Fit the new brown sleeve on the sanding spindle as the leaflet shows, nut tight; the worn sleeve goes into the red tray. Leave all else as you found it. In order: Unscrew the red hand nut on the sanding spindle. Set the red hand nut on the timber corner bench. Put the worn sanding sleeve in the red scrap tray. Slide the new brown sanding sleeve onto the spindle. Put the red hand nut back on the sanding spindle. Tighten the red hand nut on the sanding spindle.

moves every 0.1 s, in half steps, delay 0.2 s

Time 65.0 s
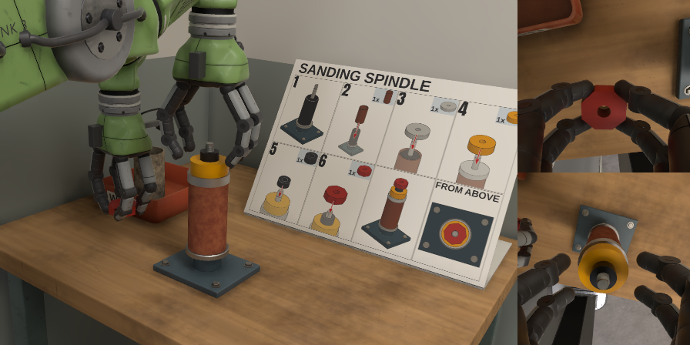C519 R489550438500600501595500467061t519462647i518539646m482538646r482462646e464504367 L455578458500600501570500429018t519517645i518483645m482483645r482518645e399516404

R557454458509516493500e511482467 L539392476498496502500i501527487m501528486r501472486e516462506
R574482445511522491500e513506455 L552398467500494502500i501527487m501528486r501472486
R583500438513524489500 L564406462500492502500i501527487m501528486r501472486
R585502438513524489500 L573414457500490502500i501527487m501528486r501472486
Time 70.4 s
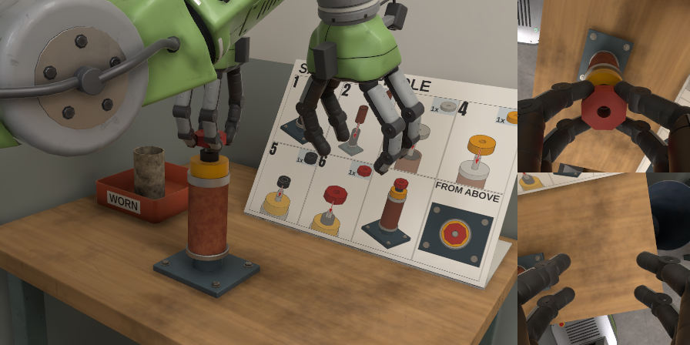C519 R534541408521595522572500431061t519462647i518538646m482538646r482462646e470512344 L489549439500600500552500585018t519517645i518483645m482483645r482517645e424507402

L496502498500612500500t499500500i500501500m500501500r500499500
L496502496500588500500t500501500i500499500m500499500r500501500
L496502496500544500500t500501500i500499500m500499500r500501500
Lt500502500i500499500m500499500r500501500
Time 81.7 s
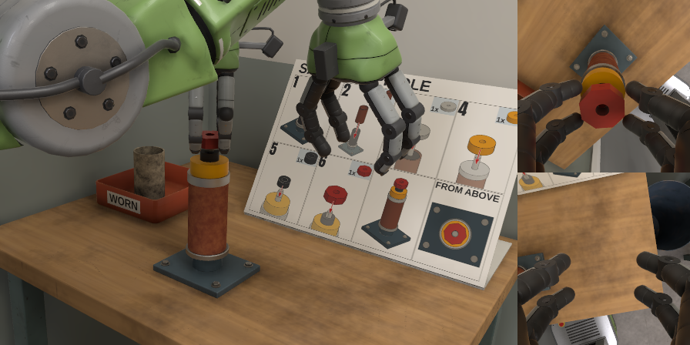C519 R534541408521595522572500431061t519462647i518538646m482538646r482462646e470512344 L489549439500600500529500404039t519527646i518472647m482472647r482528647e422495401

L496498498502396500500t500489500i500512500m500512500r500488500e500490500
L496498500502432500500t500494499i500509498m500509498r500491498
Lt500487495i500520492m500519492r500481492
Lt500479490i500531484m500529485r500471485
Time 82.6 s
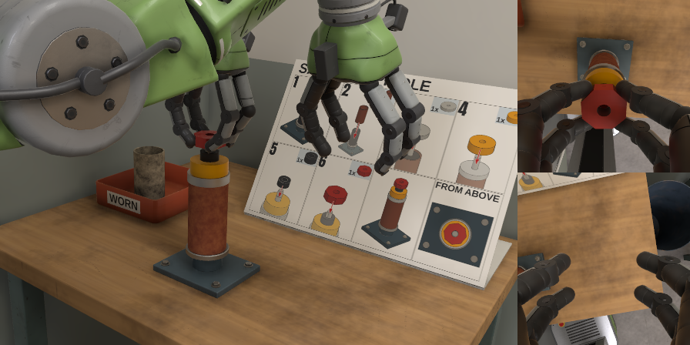C519 R534541408521595522572500431061t519462647i518538646m482538646r482462646e470512344 L489549439500600500583500444020t519518645i518482645m482484645r482517645e422493400

L496496498500606498500t499485494i500523489m500521491r500478490
L496496498500610500500t499483492i500527487m500524488r500475488
L496496496500610500500t499480491i500530485m500527486r500472486
L496496496500612500500t499479490i500532483m500529485r500470484
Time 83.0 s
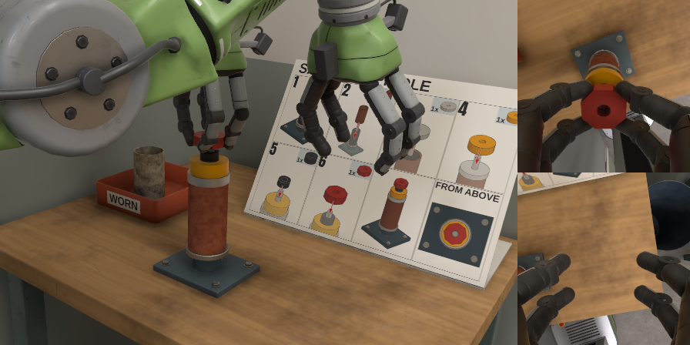C519 R534541408521595522572500431061t519462647i518538646m482538646r482462646e470512344 L489549439500600500538500408020t519518645i518482645m482483645r482517645e422496401

L496494496498612500500
L496494496498612500500
L496494496500610500500
L496494496500610500500
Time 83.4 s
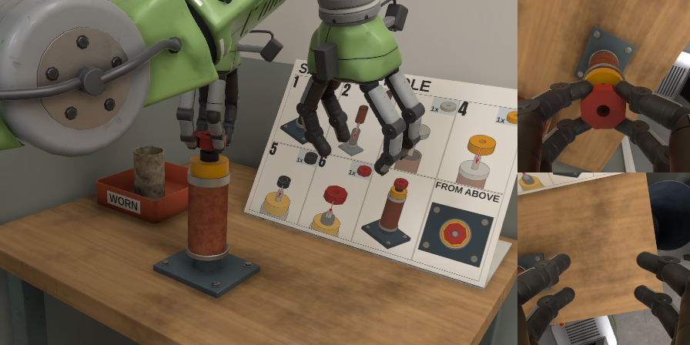C519 R534541409521595522572500431061t519462647i518538646m482538646r482462646e470512344 L489549439500600500461500408020t519517645i518482645m482483645r482516645e422499401

L496496496498610500500
L496496496498612500500
L497494494500612500500
L497494494500610500500
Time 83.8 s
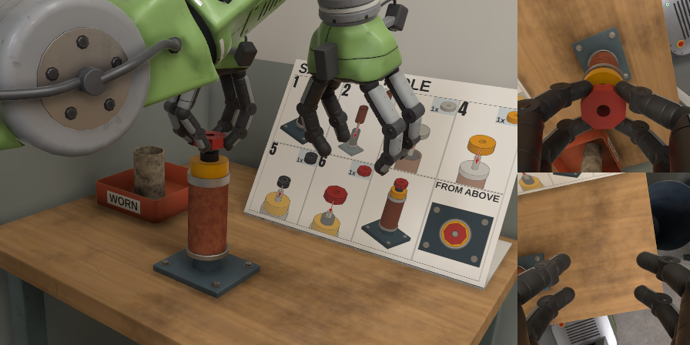C519 R534541408521595522572500431061t519462647i518538646m482538646r482462646e470512344 L489549439500600500407500463019t519517645i518482645m482483645r482516645e423502401

L497496494500610500500
L497496494498612500500
L495494493500612500500
L495494493500612500500
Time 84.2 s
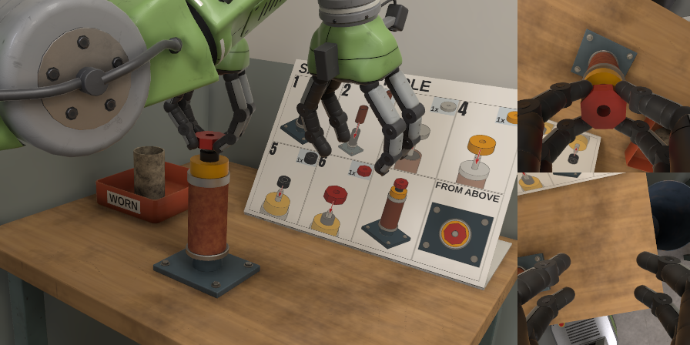C519 R534541409521595522572500431061t519462647i518538646m482538646r482462646e470512344 L489549439500600500409500541019t519517645i518482645m482483645r482516645e423504401

L495496493500612500500
L494494495500610500500
L494494495500610500500
L494494495500610500500
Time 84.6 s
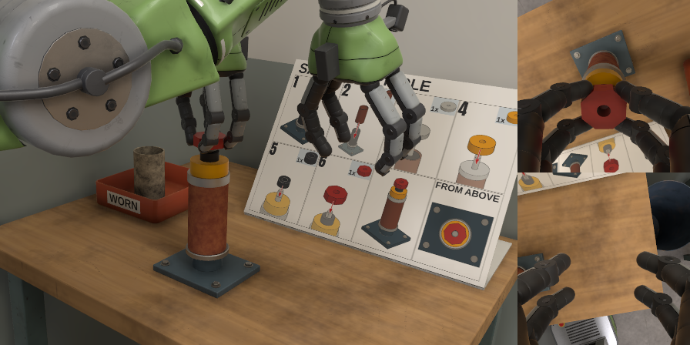C519 R534541408521595522572500431061t519462647i518538646m482538646r482462646e470512344 L489550439500600500466500594019t519517645i518482645m482484645r482516645e424506402

L494494495500612500500
L494494495500612500500
L494494495500610500500
L494494495500610500500t499484493i500525488m500522490r500477489
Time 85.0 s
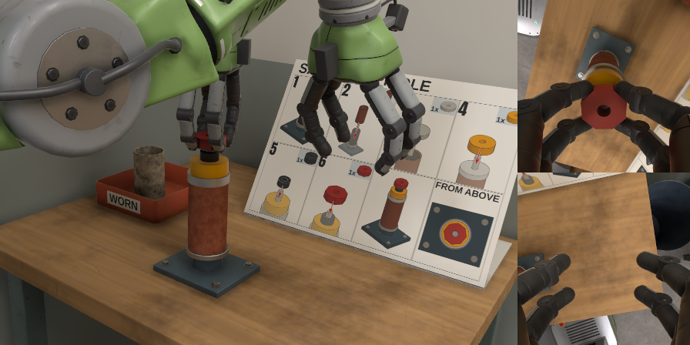C519 R534541408521595522572500431061t519462647i518538646m482538646r482462646e470512344 L489550439500600500543500590019t519517645i518482645m482484645r482516645e424508402

L494494497500610500500t500495498i500509497m500508497r500492497
L494494497500604500500t500501500i500499500m500499500r500501500
L494496497500568500500t500501500i500499500m500499500
L496496498500528498500t500501500i500499500m500498500r500501500
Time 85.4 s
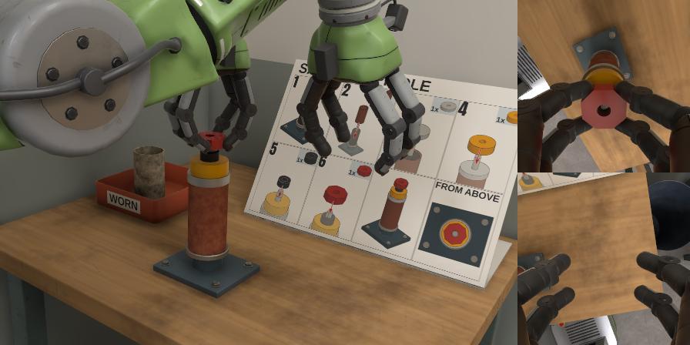C519 R534541408521595522572500431061t519462647i518538646m482538646r482462646e470512344 L489550439500600500594500534021t519519645i518481646m482483645r482518645e425509402

Lt500501500i500498500m500498500r500501500
Lt499505500i500494500m500493500r500506500
Lt499508500i500493500m500491500r500508500
Lt499508501m500492501r500507501
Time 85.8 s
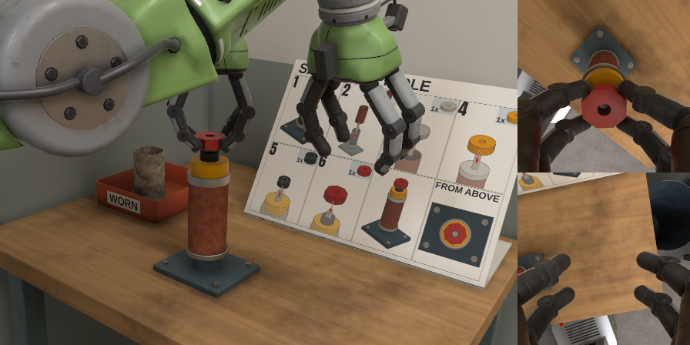C519 R534541408521595522572500431061t519462647i518538646m482538646r482462646e470512344 L489549439500600500599500513027t519521646i518479646m482481645r482520646e424509402

L496498498500492500500t500503501i500497501m500496501
L496498498500456500500
L496498500500416500500
L496498500500394502500
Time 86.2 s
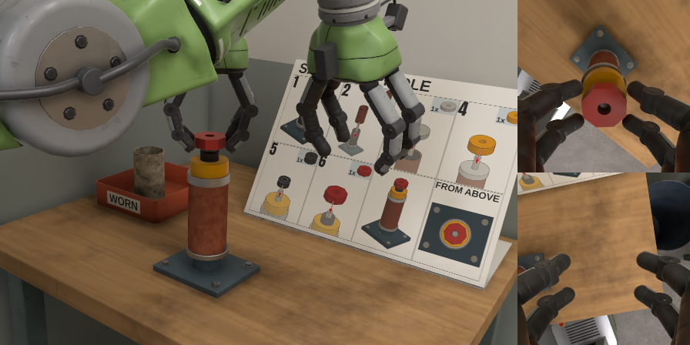C519 R534541408521595522572500431061t519462647i518538646m482538646r482462646e470512344 L489549439500600500598500518041t519529646i518472646m482472646r482528646e424509402

L494498499500388502500
L496498498500388500500
L496500498500390500500
L496498498500390500500
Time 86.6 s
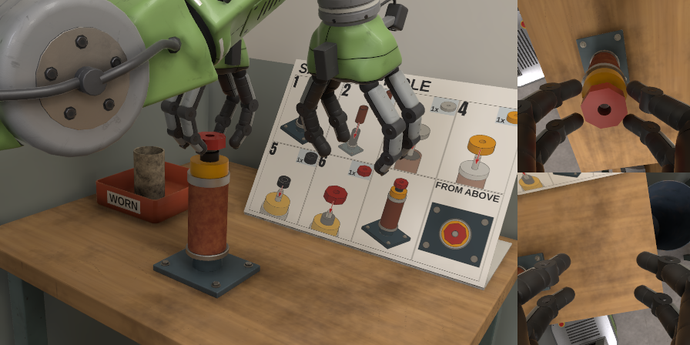C519 R534541408521595522572500431061t519462647i518538646m482538646r482462646e470512344 L489549439500600500559500581040t519528647i518472647m482472646r482528646e424507402

L496496500500390500500e498490500
L496498500500390500500
L496498500500388500500
L496498498500390500500
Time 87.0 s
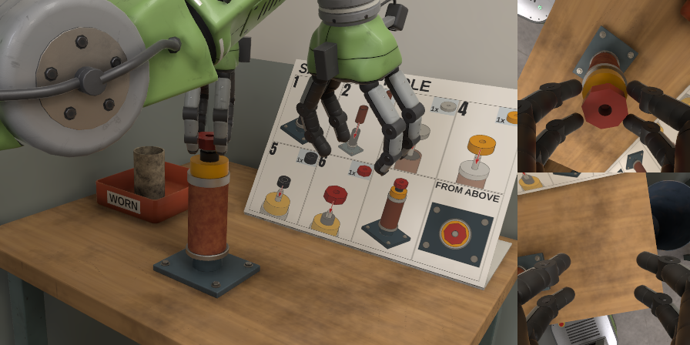C519 R534541408521595522572500431061t519462647i518538646m482538646r482462646e470512344 L489549439500600500484500599040t519528647i518472647m482472646r482528646e424505402

L496498498500390500500
L496498498500390500500e498490502
L496498500500388500500
L496498500500390500500
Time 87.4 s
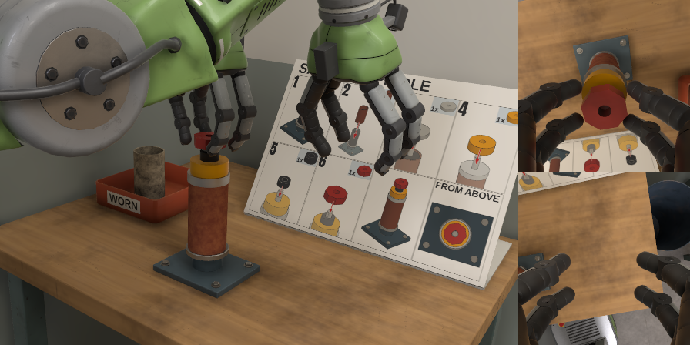C519 R534541408521595522572500431061t519462647i518538646m482538646r482462646e470512344 L489549439500600500418500558040t519528647i518472647m482472646r482528646e423502401

L496498500500390500500
L496498498500390498500
L496498498500390500500e498486500
L496498498500390500500
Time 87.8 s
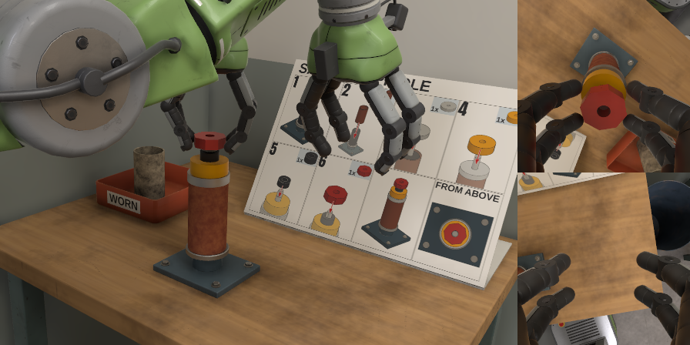C519 R534541408521595522572500431061t519462647i518538646m482538646r482462646e470513344 L489549439500600500402500482040t519528647i518472647m482472646r482528646e422498401

L496498500500390500500
L496498500500390500500
L496498500500390500500
L496498498502390500500
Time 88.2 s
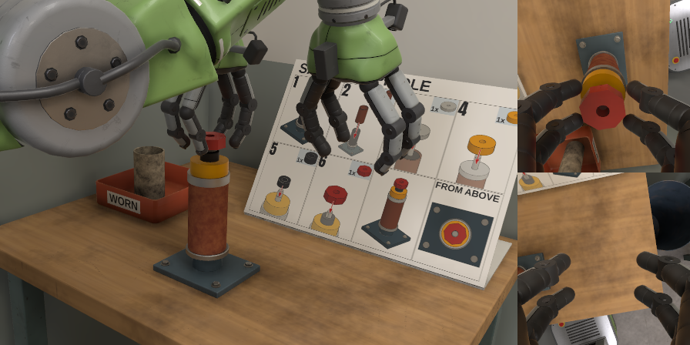C519 R534541408521595522572500431061t519462647i518538646m482538646r482462646e470513344 L489549439500600500444500417040t519528647i518472647m482472646r482528646e422494401

L496498498502390500500
L496496498500390500500
L496496500500390498500t500497500i500503500m500502500r500497500
L496498500500388500500t500492500i500509500m500508500r500492500
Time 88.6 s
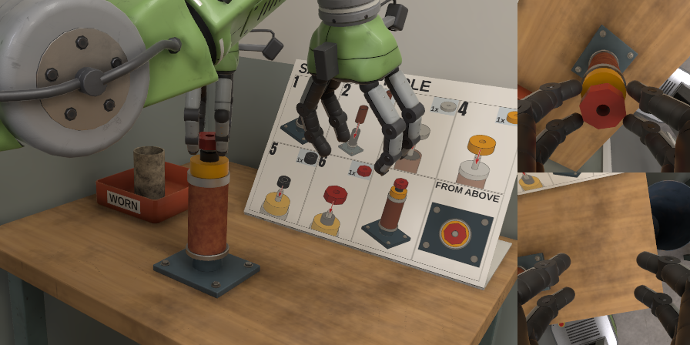C519 R534541408521595522572500431061t519462647i518538646m482538646r482462646e470513344 L489549439500600500519500402040t519528647i518472647m482472646r482528646e422488400

L496500498500396500500t500488500i500512500m500511500r500488500
L496498498502434500500t500498500i500502499m500501500r500499500
L496498498502474500500t500494497i500510496m500508497r500491496
Lt500486493i500522490m500520491r500480491
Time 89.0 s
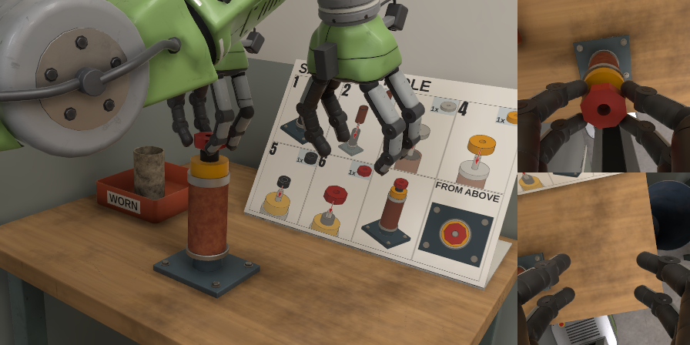C519 R534541408521595522572500431061t519462647i518538646m482538646r482462646e470513344 L489549439500600500581500441024t519520647i518480647m482480646r482520647e422487400

Lt500485494i500523490m500522491r500478491
Lm500519492
L496496498500508498500
L496496498500544500500
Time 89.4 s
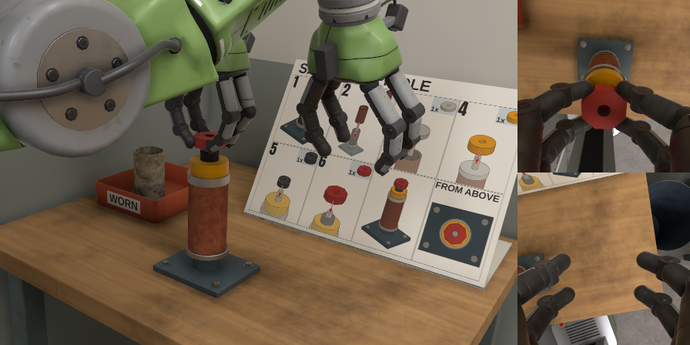C519 R534541408521595522572500431061t519462647i518538646m482538646r482462646e470513344 L489550439500600501584501445020t519518645i518482645m482483644r482517645e422487400

L496496498500584500500
L498496498500606500500t499486494i500523490m500520492r500478491
L496496498498610500500t499483492i500527487m500523489r500475488
L496496498498612500500t499481491i500530485m500526487r500472486
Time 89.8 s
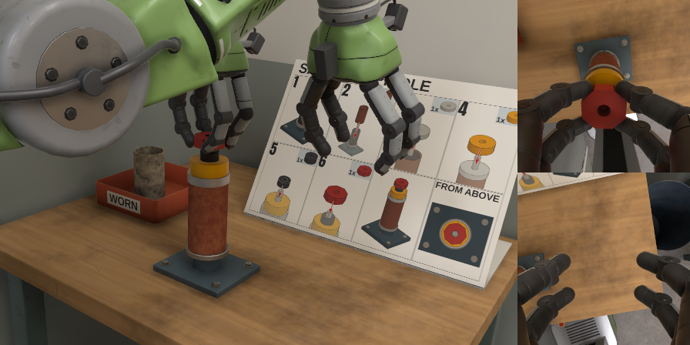C519 R534541408521595522572500431061t519462647i518538646m482538646r482462646e470513344 L489550439500600501556501417020t519518645i518482645m482483644r482517645e422490400

L496496498500612500500t499480491i500532484m500528486r500471485
L496496498500610498500i500531484
L496496498500610498500
L496496498500612500500
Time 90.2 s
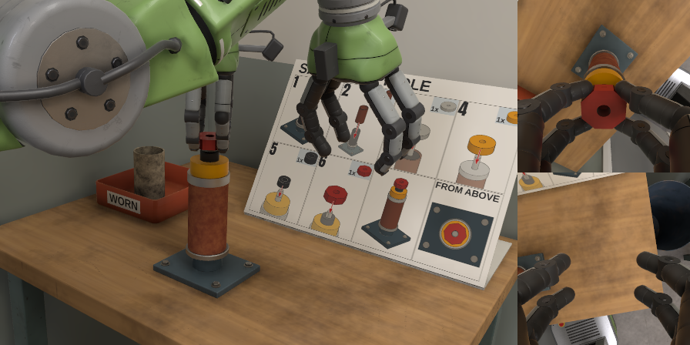C519 R534541408521595522572500431061t519462647i518538646m482538646r482462646e470513344 L489550439500600500480500402019t519517645i518482645m482483644r482517645e422494400

L496496498500612500500
L496496498500610500500
L496496498500610500500
L496496498500610500500
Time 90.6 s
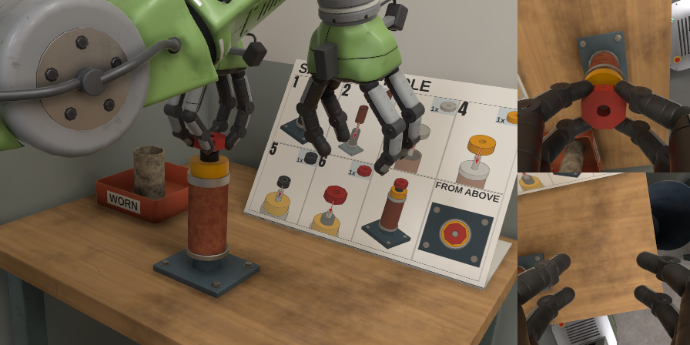C519 R534541408521595522572500431061t519462647i518538646m482538646r482462646e470513344 L489550439501600500416501446019t519517645i518482645m482483644r482517645e422497401

L496496498500612500500
L496496498500610500500
L496496496500610502500
L496496498500612500500
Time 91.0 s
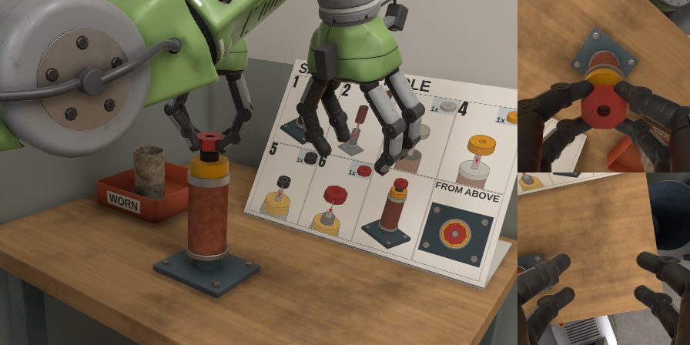C519 R534541408521595522572500431061t519462647i518538646m482538646r482462646e470513344 L489550439501600500402501522019t519517645i518482645m482483644r482517645e422500401

L496496498500612500500
L496496498500610500500
L496496498500610500500
L496496498500612500500
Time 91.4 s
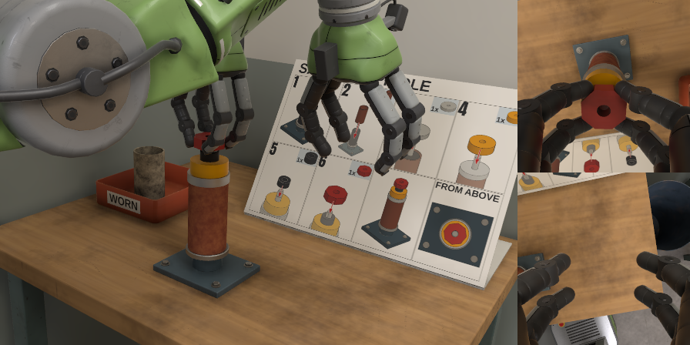C519 R534541408521595522572500431061t519462647i518538646m482538646r482462646e470513344 L489550439500600499447500585019t519517645i518482645m482484644r482517645e423502402

L496496498500612500500
L494496497500610500500
L494496497500610500500
L496496498500610500500
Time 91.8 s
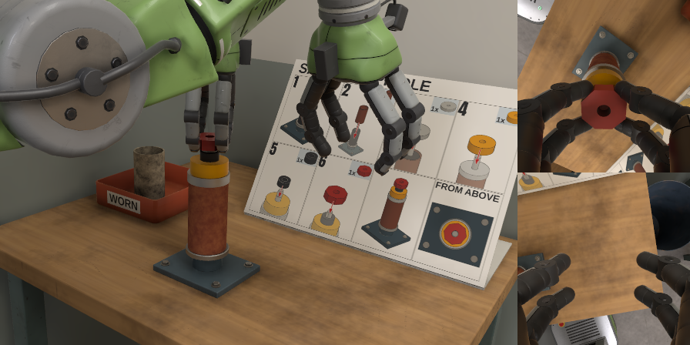C519 R534541408521595522572500431061t519462647i518538646m482538646r482462646e470513344 L489550439499600500524501597019t519517645i518482645m482484644r482517645e424505402

L496496498500610500500t499485494i500524489m500522490r500477490
L496496498500610498500t500495498i500509497m500508497r500492497
L496496498500604498500t500501500i500499500m500499500r500501500
L496496500500568500500t500501500m500499500r500501500
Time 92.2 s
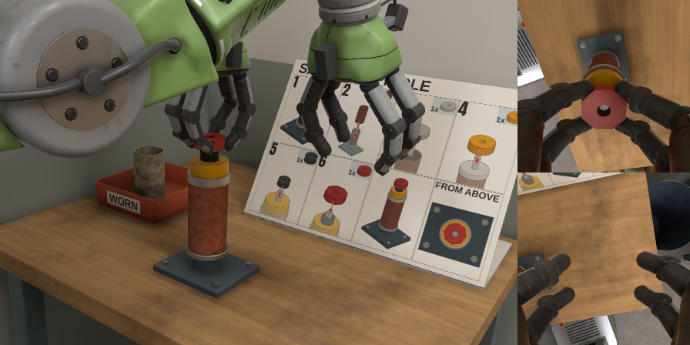C519 R534541408521595522572500431061t519462647i518538646m482538646r482462646e470513344 L489550439499600500586501552019t519518645i518482645m482483644r482517645e424507402

Lt500501500i500499500m500499500r500501500
L496496500500504500500t500502500i500499500m500498500r500501500
Lt500506500i500495500m500495500r500506500
Lt499508501i500493500m500492501r500508501
